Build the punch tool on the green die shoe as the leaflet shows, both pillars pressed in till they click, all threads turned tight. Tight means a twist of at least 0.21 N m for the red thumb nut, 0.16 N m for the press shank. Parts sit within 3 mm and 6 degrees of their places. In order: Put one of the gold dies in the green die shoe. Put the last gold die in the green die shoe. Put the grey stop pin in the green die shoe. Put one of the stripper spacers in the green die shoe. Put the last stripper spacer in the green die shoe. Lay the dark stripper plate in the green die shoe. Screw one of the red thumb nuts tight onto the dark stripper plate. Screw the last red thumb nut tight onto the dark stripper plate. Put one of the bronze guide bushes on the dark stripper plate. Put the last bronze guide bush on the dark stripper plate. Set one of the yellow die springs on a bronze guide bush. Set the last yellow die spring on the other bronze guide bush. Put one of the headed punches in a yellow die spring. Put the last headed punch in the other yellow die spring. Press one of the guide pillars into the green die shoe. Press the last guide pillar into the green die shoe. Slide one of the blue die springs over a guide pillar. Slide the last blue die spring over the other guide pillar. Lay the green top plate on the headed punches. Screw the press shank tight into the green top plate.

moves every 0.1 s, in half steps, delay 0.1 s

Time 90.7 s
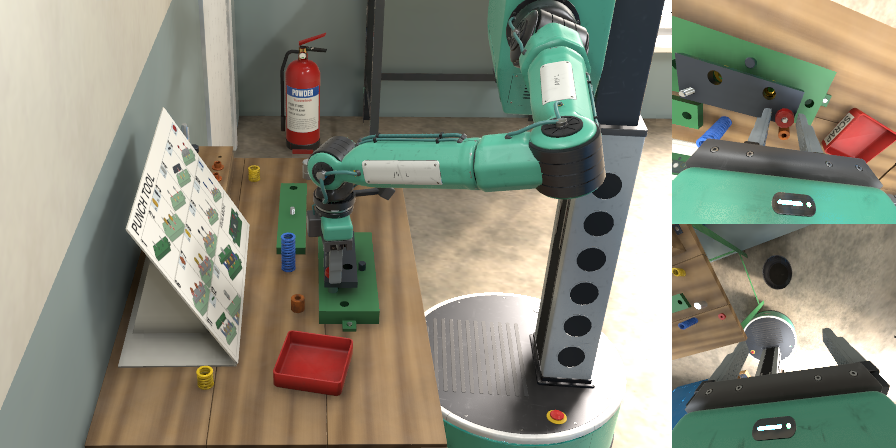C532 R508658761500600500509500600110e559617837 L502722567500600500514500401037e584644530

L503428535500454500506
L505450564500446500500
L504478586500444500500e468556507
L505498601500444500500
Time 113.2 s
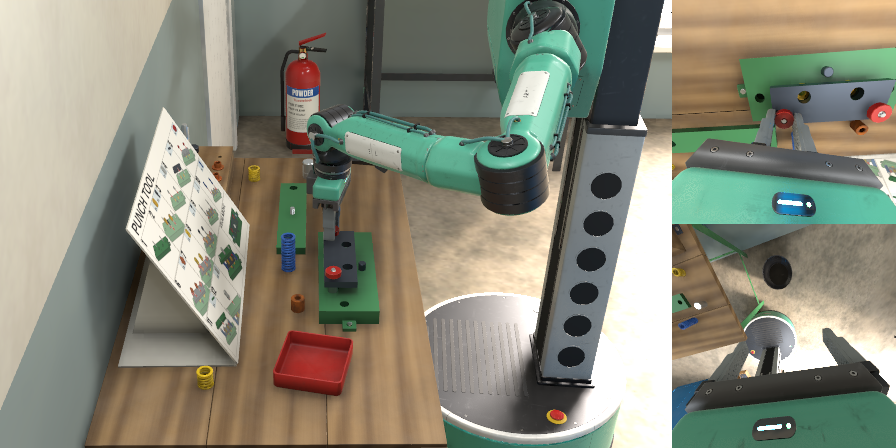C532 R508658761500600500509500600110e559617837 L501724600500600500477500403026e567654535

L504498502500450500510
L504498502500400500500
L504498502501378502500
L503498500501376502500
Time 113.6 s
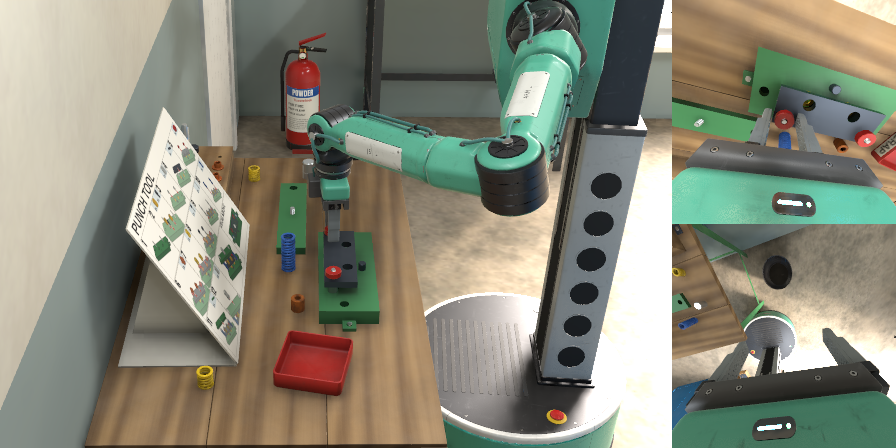C532 R508658761500600500509500600110e559617837 L501724600500600500522500402036e567655535

L502498499500378500500
L502500499500378500500
L501498502500378500500e496496501
L501498502500380500500
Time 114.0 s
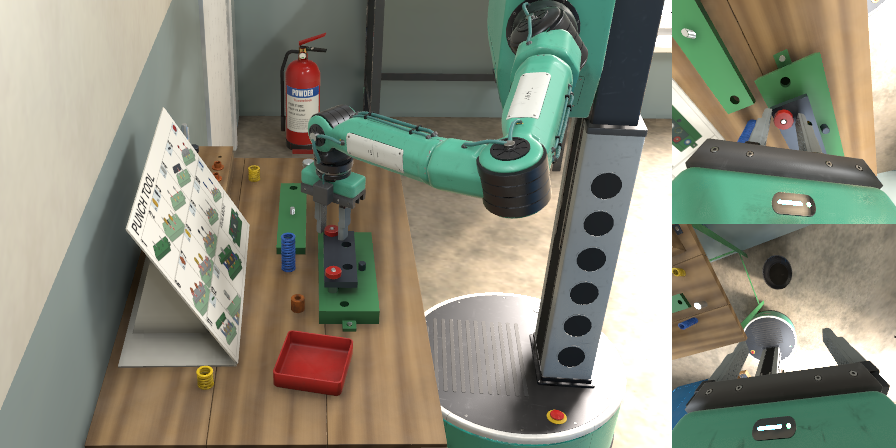C532 R508658761500600500509500600110e559617837 L501724600500600500590500457036e568655535

L500496500500378500500
L503500500500378500500
L503498500500380500500
L501498502500378500500
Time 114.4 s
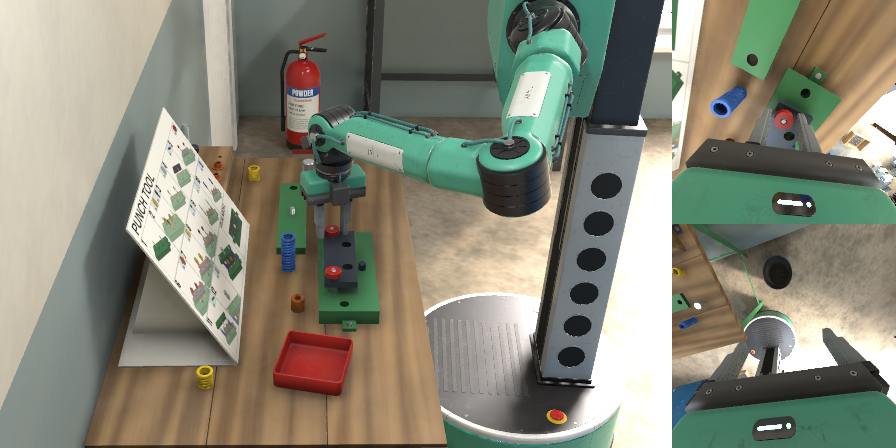C532 R508658761500600500509500600110e559617837 L501724600500600500590500543036e568655535

L503498500500378500500
L503498500500378500500
L503498500500378500500
L501498502500378500500
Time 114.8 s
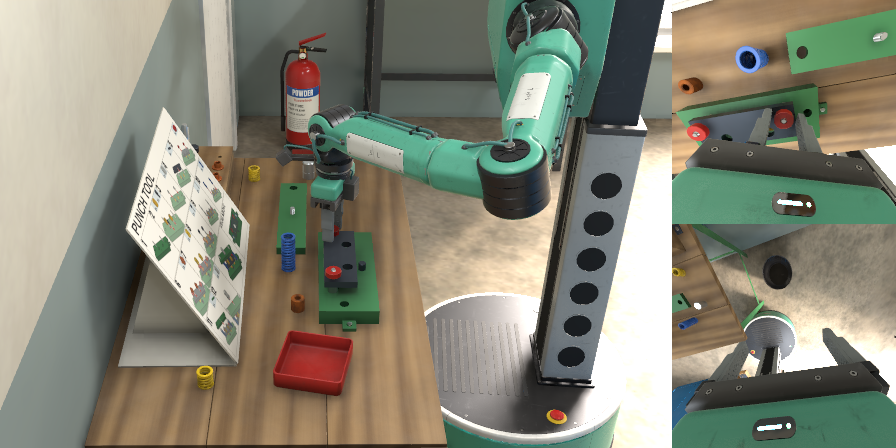C532 R508658761500600500509500600110e559617837 L501724600500600500523500597036e568656535

L500498500500378500500
L503498500500376500500e496498501
L503498500500376500500
L503498500498378501500
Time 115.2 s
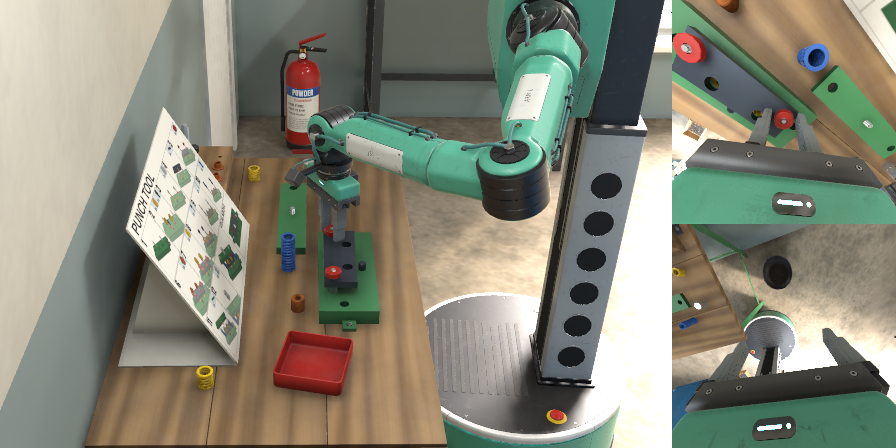C532 R508658761500600500509500600110e559617837 L501724600500600500439500579036e568657535

L503498500500380500500
L503498500500378500500
L502498499500378500500
L501498502500394500464
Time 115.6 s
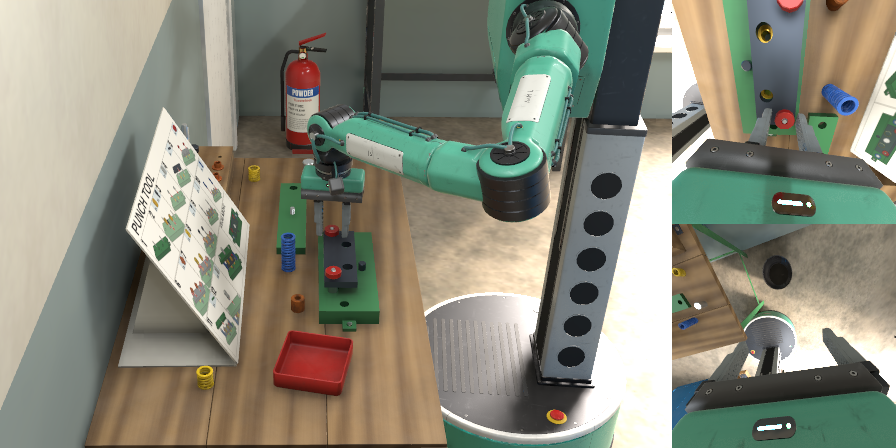C532 R508658761500600500509500600110e559617837 L501724600500600500401500513036e568657535

L501498502500478500500
L503498500500568500500
L503498500500612500500
L503498500500622500500e496494501
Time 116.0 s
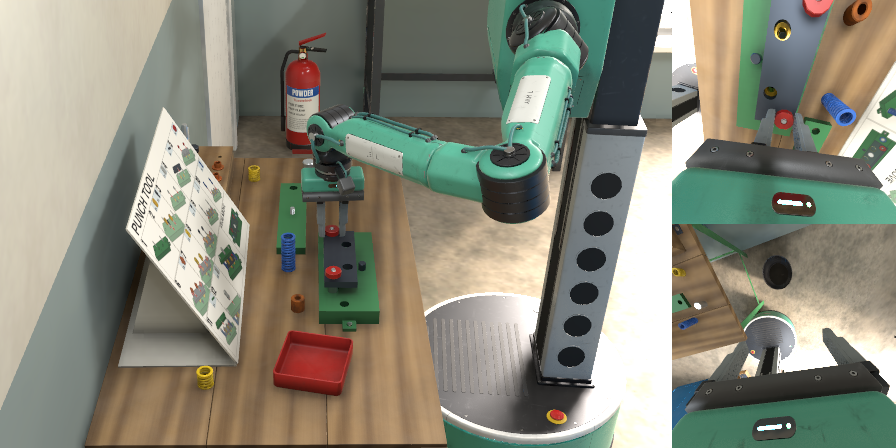C532 R508658761500600500509500600110e559617837 L501724600500600500400500505026e568658536

L503498500500620500500
L503498500500622500500
L503498500500622500500
L503498500500622500500
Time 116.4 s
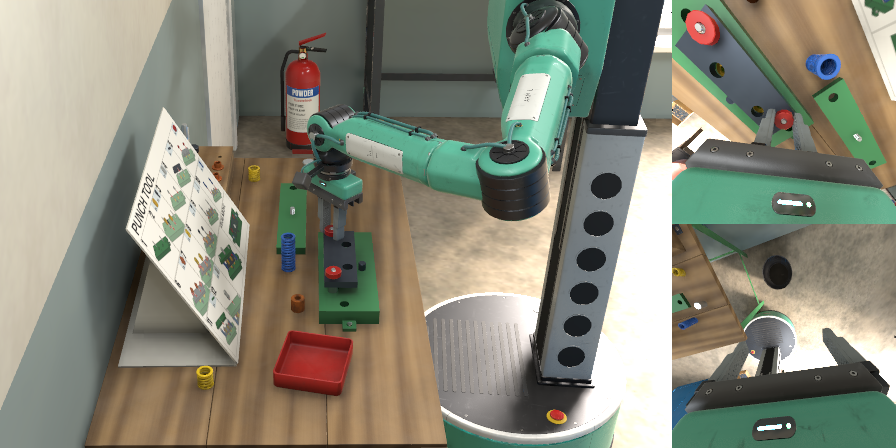C532 R508658761500600500509500600110e559617837 L501724600500600499441500581026e568657536

L503498500500622500500
L503498500500622500500
L503498500500622500500
L503498500500622500500e496494501
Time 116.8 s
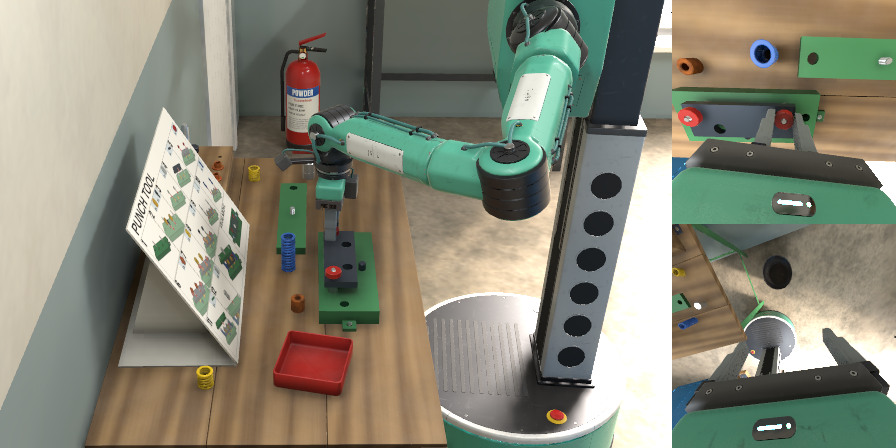C532 R508658762500600500509500600110e559617837 L501724600499600500526501597026e568657535

L503498500500622500500
L503498500500622500500
L503498500500622500500
L503498500499622498500
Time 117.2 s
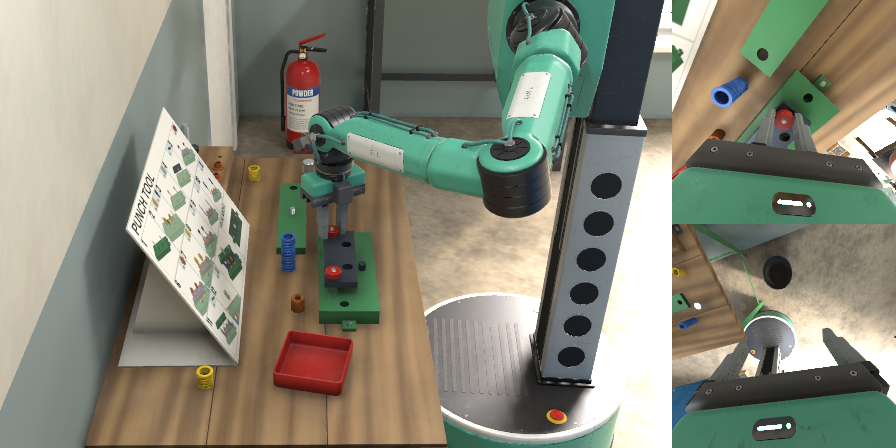C532 R508658762500600500509500600110e559617837 L501724600499600500592501540026e568655535

L503498500499620498500
L503498500500620500500
L503498500500622500500e494494502
L503498500499624498500
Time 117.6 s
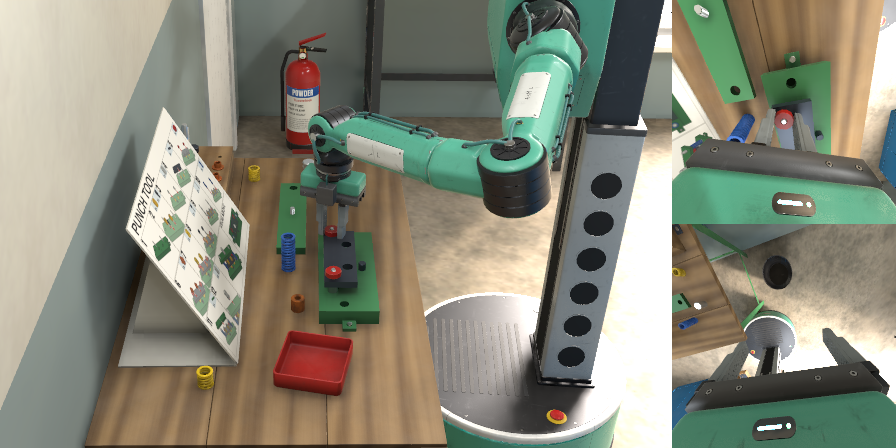C532 R508658761500600500509500600110e559617837 L501724600499600500589501454026e568655535

L503498500499622498500
L503498500500622500500
L503498500500620500500
L503498500500614500500
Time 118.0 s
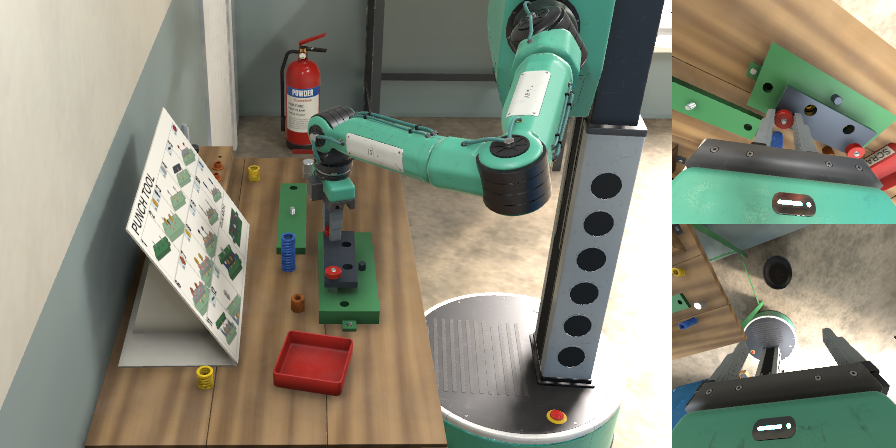C532 R508658761500600500509500600110e559617837 L501724600500600501520501402026e568654535

L503498500500574500500
hold
L503498500500504500500
hold
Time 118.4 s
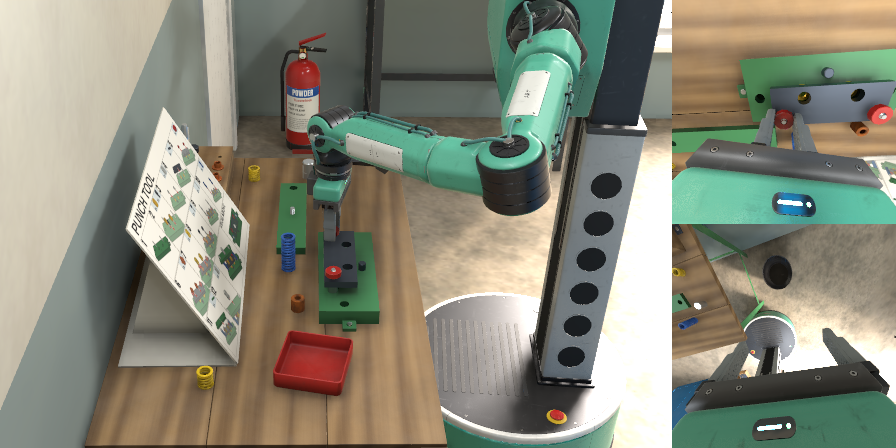C532 R508658761500600500509500600110e559617837 L501724600500600501477501403026e568654535

L503498500500492500510
L503498500500450500500
L501498502500406500500
L501498502500382500500
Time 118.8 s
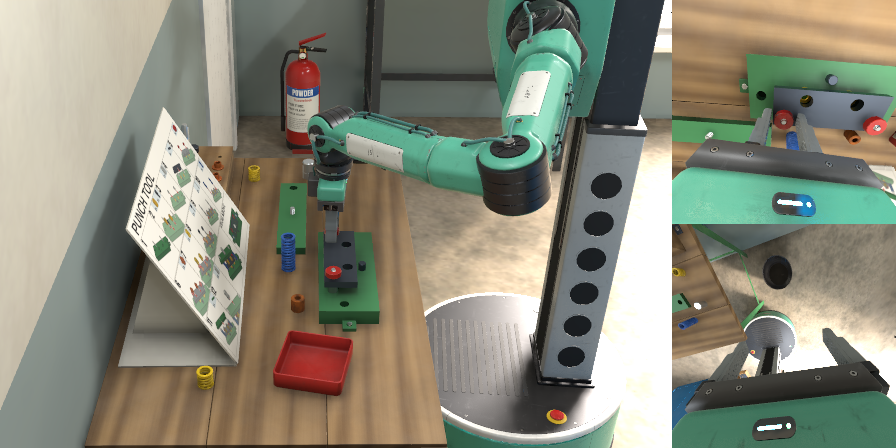C532 R508658761500600500509500600110e559617837 L501724600500600501501501400036e568654535

L501498502500378500500e494498502
L501498502498380501500
L503498500498378501500
L503498500500378500500
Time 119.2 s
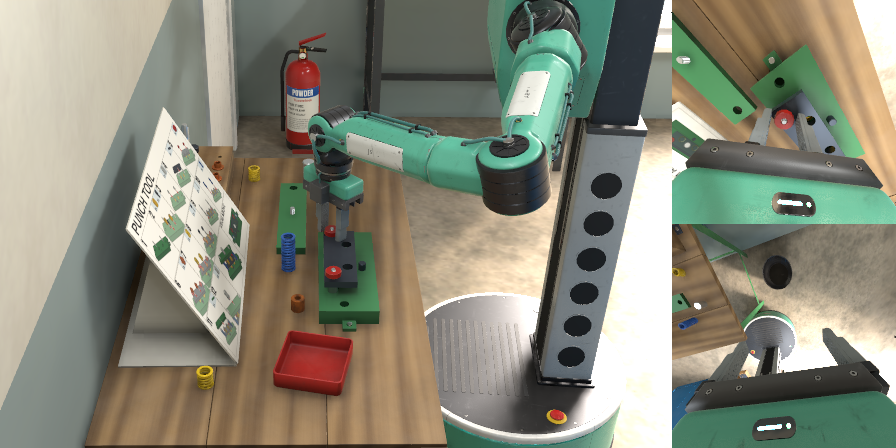C532 R508658761500600500509500600110e559617837 L501724600499600500578501437036e568654535

L502498499500378500500
L503498500500378500500
L501498502500378500500
L501498502500378500500
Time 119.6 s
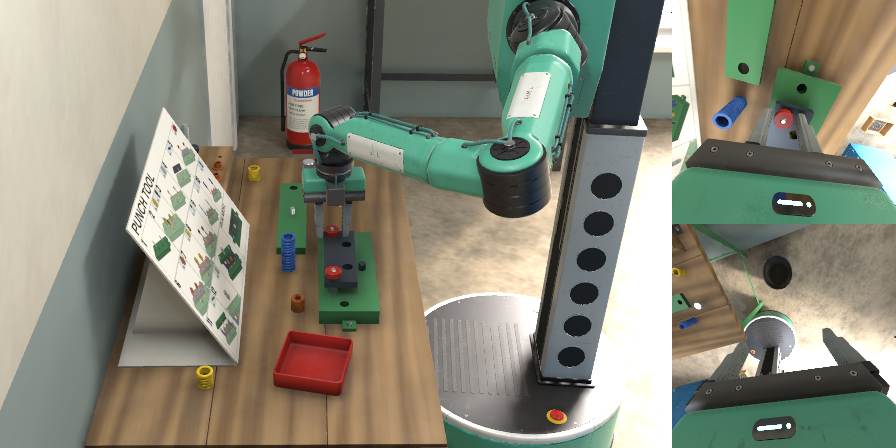C532 R508658761500600500509500600110e559617837 L501724600499600500598501522036e568655535

L501498502500378500500
L503498500500378500500
L503498500500378500500e497496500
L502498499500378500500
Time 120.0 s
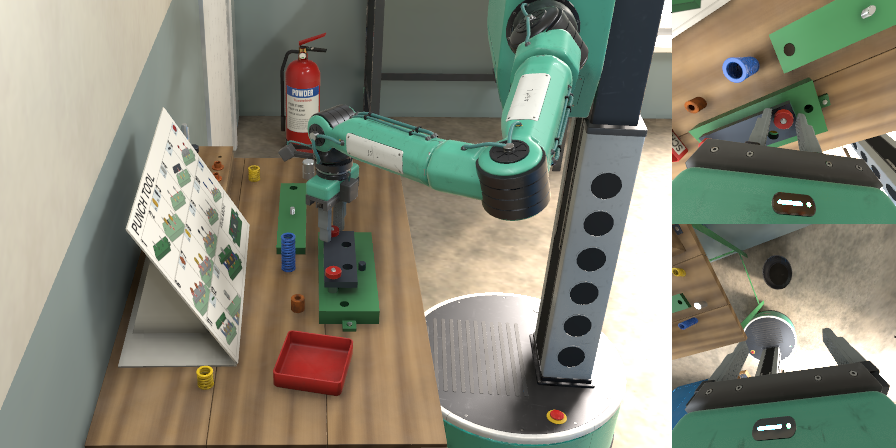C532 R508658761500600500509500600110e559617837 L501724600500600500544500590036e568657535

L500498500500378500500
L503500500500378500500
L503498500498380501500
L503498500498378501500
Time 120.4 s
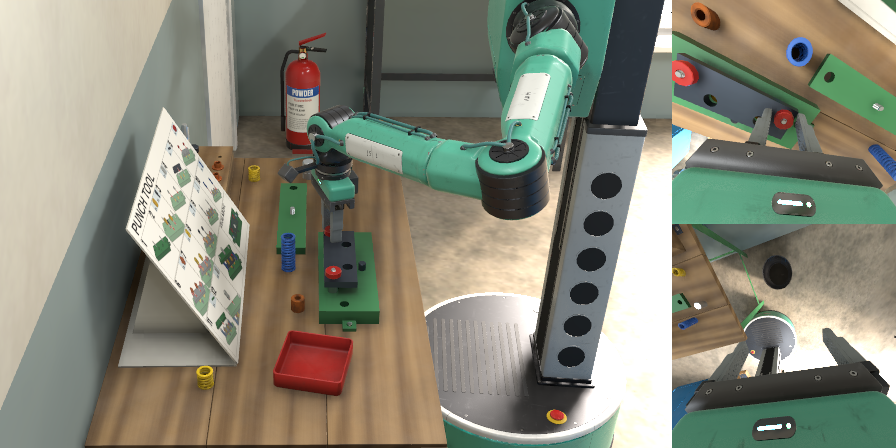C532 R508658761500600500509500600110e559617837 L501724600500600500458501591036e568656536

L501498502501378502500
L501498502501378502500
L503498500500378500500
L503498500500380500500
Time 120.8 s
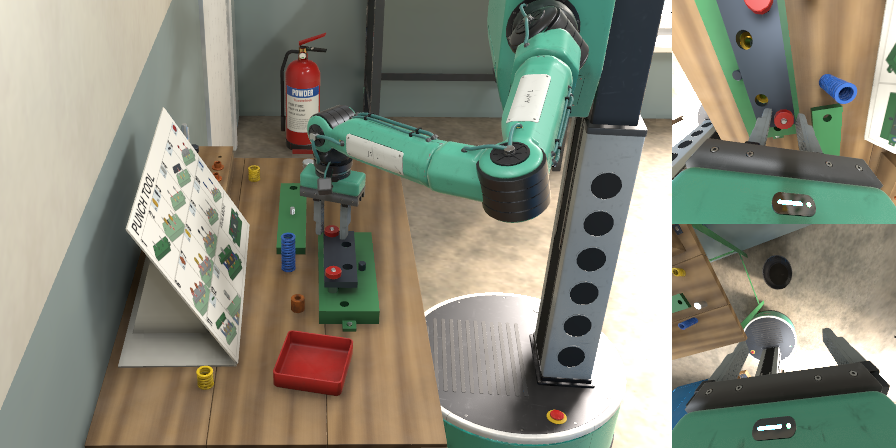C532 R508658761500600500509500600110e559617837 L501724600500600500403500524036e568657536

L501498502500394500464
L501498502500478500500e496498501
L503498500500566500500
L503498500500612500500
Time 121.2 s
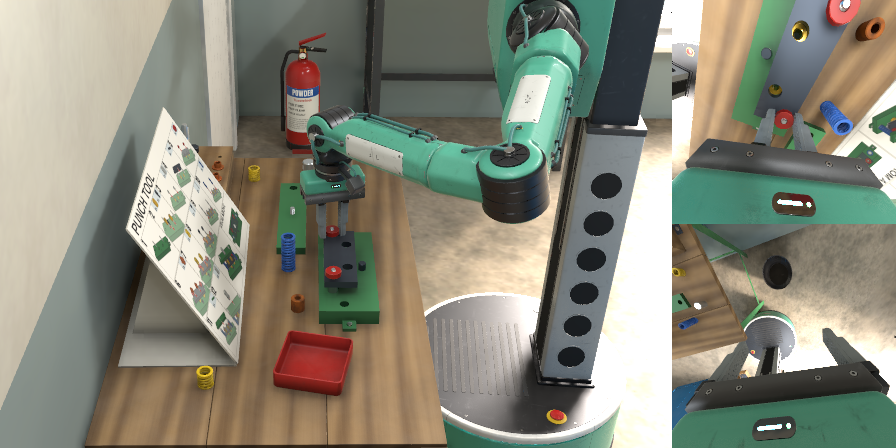C532 R508658761500600500509500600110e559617837 L501724600500600500401500483027e568658536

L503498500500620500500
L503498500500624500500
L503498500500622500500
L503498500500622500500
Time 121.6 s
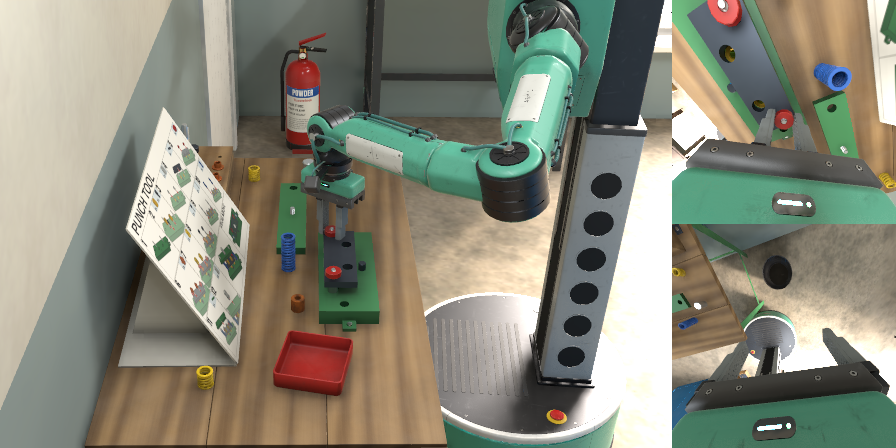C532 R508658761500600500509500600110e559617837 L501724600500600499424500565026e568657536

L503498500500622500500e496494501
L503498500500624500500
L503498500500622500500
L503498500500620500500
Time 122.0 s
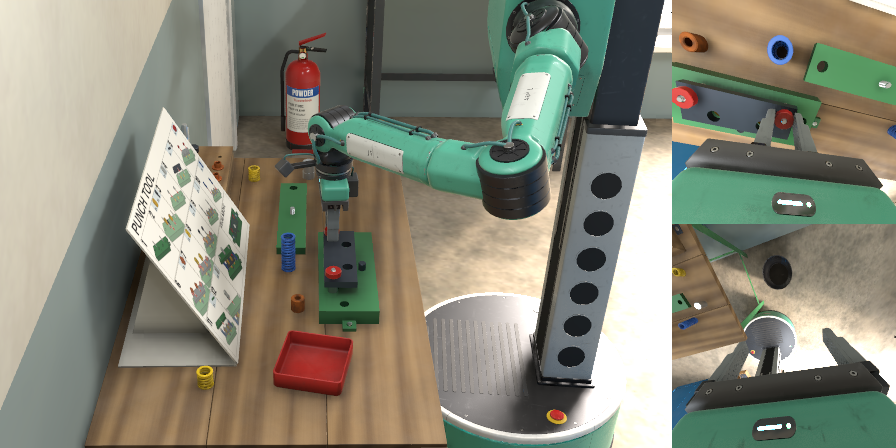C532 R508658761500600500509500600110e559617837 L501724600500600499492500600026e568656535

L503498500500622500500
L503498500500622500500
L503498500500622500500
L503498500500622500500
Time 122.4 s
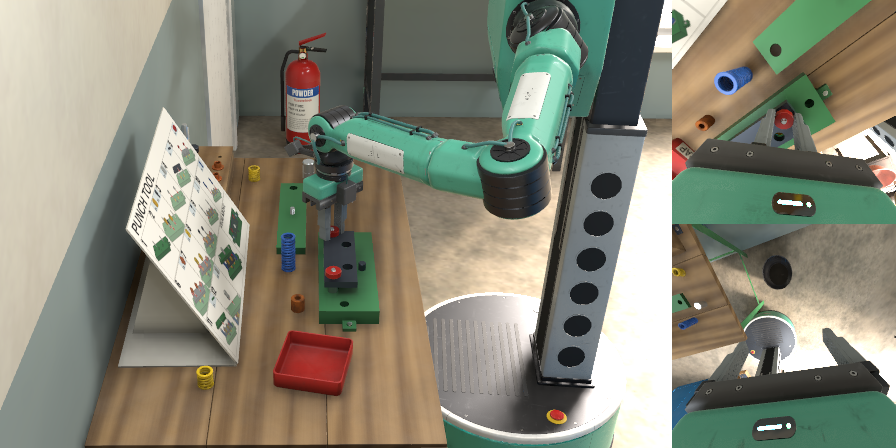C532 R508658761500600500509500600110e559617837 L501724600499600500580501560026e568656535

L503498500500622500500e494496502
L503498500499620498500
L503498500499622498500
L503498500500622500500
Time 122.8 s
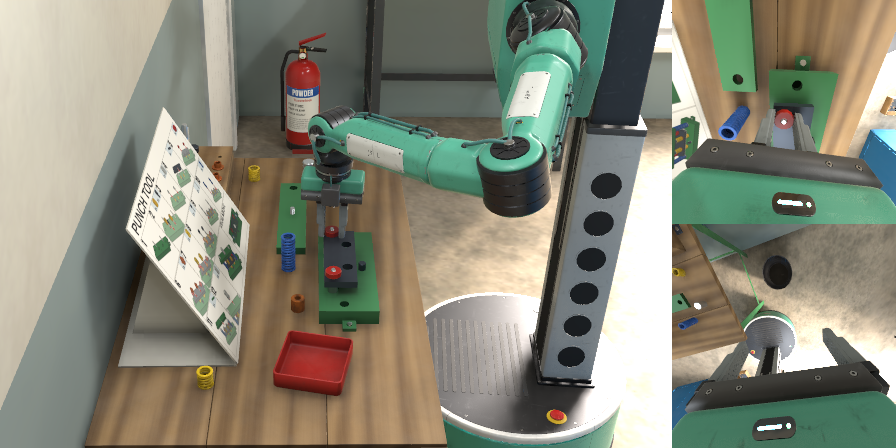C532 R508658761500600500509500600110e559617837 L501724600499600500597501477026e568655535

L504498502500624500500
L504498502500622500500
L504498502500622500500
L504498502500622500500e492498503
